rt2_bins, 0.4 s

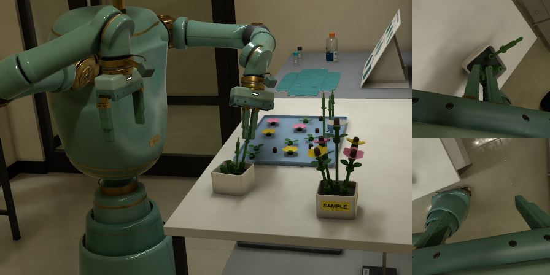R 361 -441 1083, 0 0 -100, 0 -100 0, 110. L 490 -66 946, 2 -46 -89, -78 -57 27, 8. Base. Camera 1047 -1427 1457, -42 84 -33, 90 42 -8

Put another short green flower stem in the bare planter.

0 128 128 128 128 128 128 0 128 127 124 128 128 128 195 128 128 128
